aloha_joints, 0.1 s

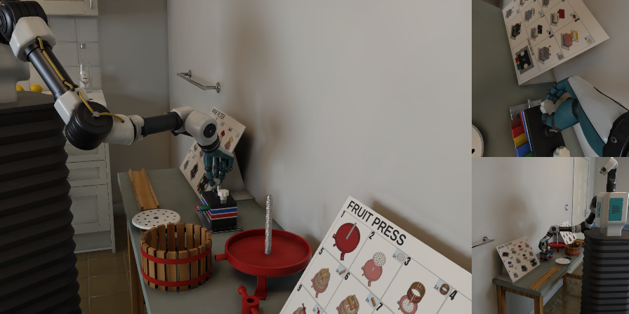R joints 3 41 87 53 -56 -22, 450 -449 121, 0 0 -100, 96 27 0, 26, tips 13 26 124, 24 66 125, 6 66 125, -10 40 61, -21 40 55. Torso joints 447. Base. Camera -539 -1436 596, 71 65 -27, 68 -74 1
[0.053, 0.713, 1.522, 0.931, -0.979, -0.377, 0.27, 0.013, 0.026, 0.124, 0.024, 0.066, 0.125, 0.006, 0.066, 0.125, -0.010, 0.040, 0.061, -0.021, 0.040, 0.055, 0.447, 0.000, 0.000, 0.000]

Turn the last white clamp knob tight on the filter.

[-0.002, 0.622, 1.605, 0.528, -0.955, 0.148, 0.11, 0.017, 0.043, 0.119, 0.023, 0.057, 0.122, 0.006, 0.058, 0.122, -0.010, 0.040, 0.059, -0.021, 0.040, 0.054, 0.447, 0.000, 0.000, 0.000]
